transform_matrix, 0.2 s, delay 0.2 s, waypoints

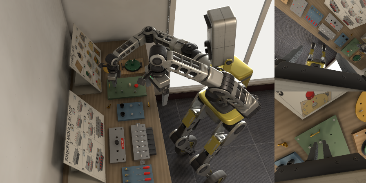R 424 -467 875, 0 -1 -100, -64 -77 0, 17. L 446 40 1303, 0 0 -100, 0 -100 0, 110. Base. Camera 861 650 2166, -31 -58 -76, -86 50 -3
right matrix: 0.770 -0.638 0.000 0.424 -0.638 -0.770 -0.006 -0.467 0.004 0.004 -1.000 0.875; gripper: 0.017
left matrix: 1.000 0.001 0.003 0.446 0.001 -1.000 -0.001 0.040 0.003 0.001 -1.000 1.303; gripper: 0.110
base: 0.000 0.000 0.000

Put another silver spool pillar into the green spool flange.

right matrix: 0.770 -0.638 0.002 0.424 -0.638 -0.770 -0.005 -0.467 0.005 0.003 -1.000 0.871
left matrix: 1.000 0.001 0.002 0.445 0.001 -1.000 -0.001 0.041 0.002 0.001 -1.000 1.303
base: 0.000 0.000 0.001
